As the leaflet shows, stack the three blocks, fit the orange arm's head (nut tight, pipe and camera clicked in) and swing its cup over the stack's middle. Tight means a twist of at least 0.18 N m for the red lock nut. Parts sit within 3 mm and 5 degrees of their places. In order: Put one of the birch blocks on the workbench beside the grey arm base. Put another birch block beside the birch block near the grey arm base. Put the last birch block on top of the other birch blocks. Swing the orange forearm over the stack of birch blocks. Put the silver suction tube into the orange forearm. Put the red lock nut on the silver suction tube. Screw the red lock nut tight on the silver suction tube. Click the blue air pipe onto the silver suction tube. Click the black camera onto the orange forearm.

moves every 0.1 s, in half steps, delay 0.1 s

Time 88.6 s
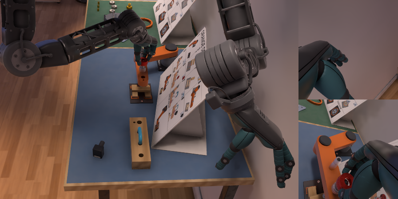C541 R507676511499600501557500582028t515523624i524566626m506567625r490543556e423630439 L560628348493596472404501528096t515512623i521394624m504394625r487393622e578621443

R500506500
R500506500
R500506500
R500508500
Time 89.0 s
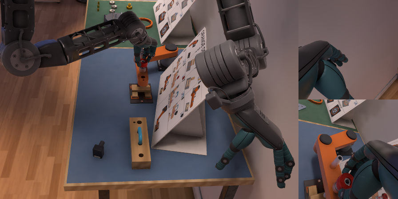C541 R507678511499600500557500582028t515523624i524566626m506567625r490543556e422631440 L560628348493596473404501528096t515512623i521394624m504394625r487393622e578621443

R500510500
R500512500
R500512500
R500510500
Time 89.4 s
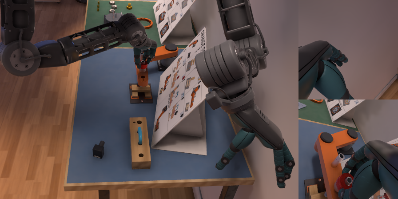C541 R507680510499600500557500582028t515523624i524566626m506567625r490543556e422631440 L560628348493596472404501528096t515512623i521394624m504394625r487393622e578621443

R500508500
R500506500
R500506500
R500506500
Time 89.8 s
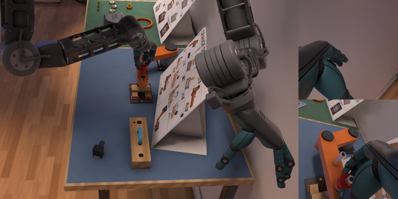C541 R507681511499600500557500582028t515523624i524566626m506567625r490543556e422631440 L560628348493596473404501528096t515512623i521394624m504394625r487393622e578621443

R500506500
R500506500
R499506498
hold
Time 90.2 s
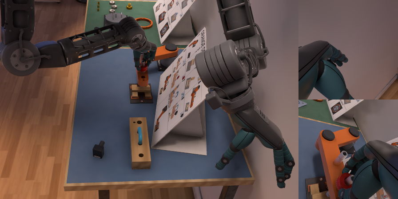C541 R507682511499600501557500582028t515524624i524566626m506567625r490543556e422631441 L560628348493596473404501528096t515512623i521394624m504394625r487393622e578621443

hold
R501502497498514501500t502514497i499492498
R502502496498528501500
R502502496500536500500t501513498i499493498m499493498
R504502495500536500500
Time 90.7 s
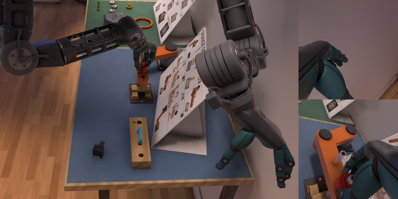C541 R507682511499600501569500573028t515523624i524566626m506567625r490543556e417632445 L560628348493596473404501529096t515512623i521394624m504394625r487393622e578621443

R506502494499536498500t501513498m500494498
R506502494497538499500t500512497
R506500494497538499500m500495498
R504500495500538500500
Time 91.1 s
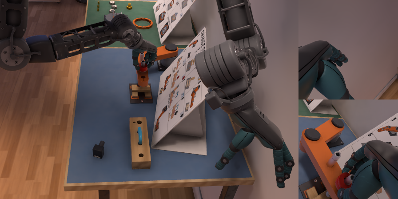C541 R507682511498600500583501555028t516523624i524566625m506567625r490543556e410634455 L560628348493596473404501529096t515512623i521394624m504394625r487393622e578621443

R503500493499536498500
R503500493499536498500
R503500493499536498500
R503500493499538498500
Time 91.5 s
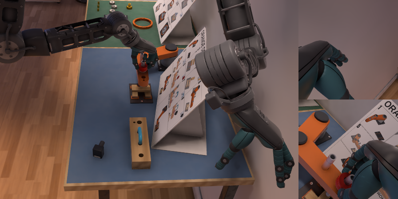C541 R507683511499600501594501533028t516523624i524566625m506566625r490543556e404634465 L560628348493596473404501529096t515512623i521394624m504394625r487393622e578621443

R503500493497538499500e482496548
R503500493498538501500
R503500493498536501500
R503500493499536498500
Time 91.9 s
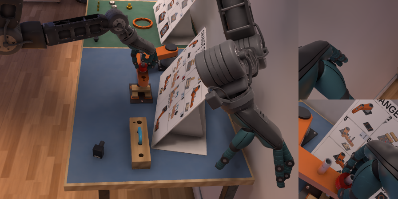C541 R508683511498600501600502508028t516523624i524566625m505566625r490543556e400633475 L560628348493596473404501529096t515512623i521394624m504394625r487393622e578621443

R502500492499536498500
R502500492499538498500
R502500492498538501500t498512497
R502500492498536501500
